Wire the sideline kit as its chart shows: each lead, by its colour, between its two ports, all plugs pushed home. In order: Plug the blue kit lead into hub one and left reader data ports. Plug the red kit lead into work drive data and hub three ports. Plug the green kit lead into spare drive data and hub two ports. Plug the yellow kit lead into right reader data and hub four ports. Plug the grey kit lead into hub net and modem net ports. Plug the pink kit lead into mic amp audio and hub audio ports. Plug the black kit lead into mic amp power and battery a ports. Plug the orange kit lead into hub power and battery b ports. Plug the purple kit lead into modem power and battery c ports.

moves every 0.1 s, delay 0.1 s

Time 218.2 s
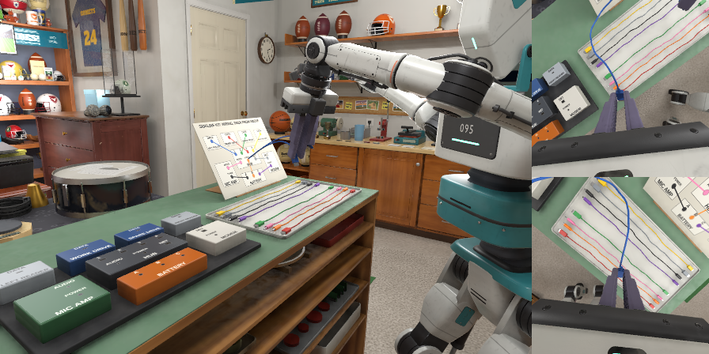C513 R535542528489599501497498600011e590489579 L522542470480594527587504550015e593499402

B500500581
B500500578
B500500574
B500500570
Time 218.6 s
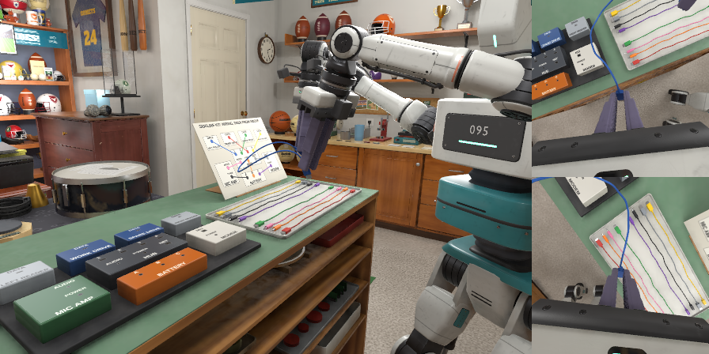C513 R527542500489599499475498597011e572489564 L527542439475594522574504567015e607499390

B500500566
B500500561
B500500555
R500500501 B500500548
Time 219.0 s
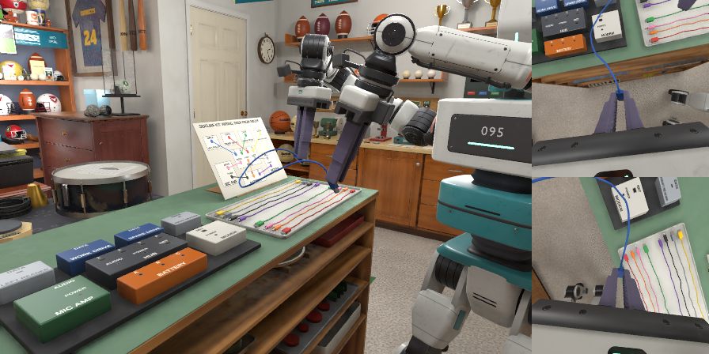C513 R525542472489599497456498590011e556489544 L537542413471594517559504580015e626499381

B500500540
L499500501 B500500533
R500500501 B500500526
B500500518
